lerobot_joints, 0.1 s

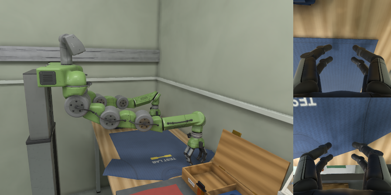R joints 9 64 6 26 140 118 130, 704 -301 45, 0 -1 -100, 100 1 0, 51, tips 18 -34 147, 18 33 147, -18 33 147, -18 -34 147. L joints 10 55 16 29 136 124 -52, 689 303 46, -1 0 -100, 100 2 -1, 51, tips 18 34 147, 18 -34 146, -18 -34 146, -18 34 146. Torso joints 615. Base. Camera 84 -1196 650, 32 92 -22, 94 -33 2
{"right_j1.pos": 9.4, "right_j2.pos": 63.8, "right_j3.pos": 6.1, "right_j4.pos": 26.0, "right_j5.pos": 140.1, "right_j6.pos": 117.8, "right_j7.pos": 130.1, "right_grip.pos": 41, "right_thumb_x.pos": 18.4, "right_thumb_y.pos": -33.8, "right_thumb_z.pos": 146.6, "right_index_x.pos": 18.4, "right_index_y.pos": 33.4, "right_index_z.pos": 146.8, "right_middle_x.pos": -18.4, "right_middle_y.pos": 33.4, "right_middle_z.pos": 146.8, "right_ring_x.pos": -18.4, "right_ring_y.pos": -33.9, "right_ring_z.pos": 146.8, "left_j1.pos": 9.8, "left_j2.pos": 54.9, "left_j3.pos": 15.8, "left_j4.pos": 29.1, "left_j5.pos": 136.4, "left_j6.pos": 124.2, "left_j7.pos": -52.0, "left_grip.pos": 41, "left_thumb_x.pos": 18.4, "left_thumb_y.pos": 33.8, "left_thumb_z.pos": 146.6, "left_index_x.pos": 18.4, "left_index_y.pos": -33.7, "left_index_z.pos": 146.3, "left_middle_x.pos": -18.4, "left_middle_y.pos": -33.7, "left_middle_z.pos": 146.3, "left_ring_x.pos": -18.4, "left_ring_y.pos": 33.8, "left_ring_z.pos": 146.3, "t1.pos": 615.5, "forward.pos": 0.0, "left.pos": 0.0, "turn_left.pos": 0.0}

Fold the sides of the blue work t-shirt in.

{"right_j1.pos": 9.3, "right_j2.pos": 63.8, "right_j3.pos": 5.7, "right_j4.pos": 26.1, "right_j5.pos": 140.4, "right_j6.pos": 117.3, "right_j7.pos": 130.4, "right_grip.pos": 41, "right_thumb_x.pos": 18.4, "right_thumb_y.pos": -33.8, "right_thumb_z.pos": 146.3, "right_index_x.pos": 18.4, "right_index_y.pos": 33.8, "right_index_z.pos": 146.9, "right_middle_x.pos": -18.4, "right_middle_y.pos": 33.8, "right_middle_z.pos": 146.9, "right_ring_x.pos": -18.4, "right_ring_y.pos": -34.3, "right_ring_z.pos": 146.9, "left_j1.pos": 9.8, "left_j2.pos": 55.4, "left_j3.pos": 15.0, "left_j4.pos": 29.0, "left_j5.pos": 136.8, "left_j6.pos": 123.5, "left_j7.pos": -51.5, "left_grip.pos": 41, "left_thumb_x.pos": 18.4, "left_thumb_y.pos": 33.4, "left_thumb_z.pos": 146.5, "left_index_x.pos": 18.4, "left_index_y.pos": -34.0, "left_index_z.pos": 146.3, "left_middle_x.pos": -18.4, "left_middle_y.pos": -34.0, "left_middle_z.pos": 146.3, "left_ring_x.pos": -18.4, "left_ring_y.pos": 34.2, "left_ring_z.pos": 146.3, "t1.pos": 615.4, "forward.pos": 0.1, "left.pos": -0.1, "turn_left.pos": 0.0}
